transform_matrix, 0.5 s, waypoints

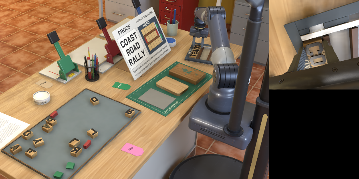R 445 -522 32, 0 0 -100, -97 -24 0, 41. Base. Camera -419 1493 1189, 46 -68 -57, -83 -56 0
matrix: 0.244 -0.970 -0.001 0.445 -0.970 -0.244 -0.005 -0.522 0.004 0.003 -1.000 0.032; gripper: 0.041
base: 0.000 0.000 0.000

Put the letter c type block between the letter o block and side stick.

matrix: 0.245 -0.970 -0.002 0.445 -0.970 -0.245 -0.002 -0.521 0.001 0.002 -1.000 0.032; gripper: 0.056
